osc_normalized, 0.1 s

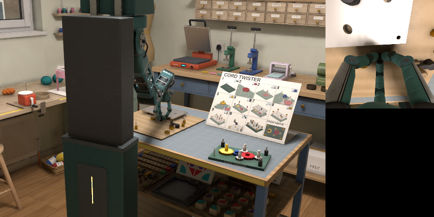R 620 98 31, 0 -1 -100, -74 -67 0, 9, tips 0 -12 151, 10 6 151, -13 7 152. Base. Camera -1104 -643 651, 88 37 -29, 40 -92 2

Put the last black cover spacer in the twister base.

[-0.009, -0.010, 0.084, 0.000, 0.000, 0.000, 1.00, 0.000, 0.000, 0.000, 0.000, 0.000, 0.000, 0.000, 0.000, 0.000, 0.000, 0.000, 0.000]
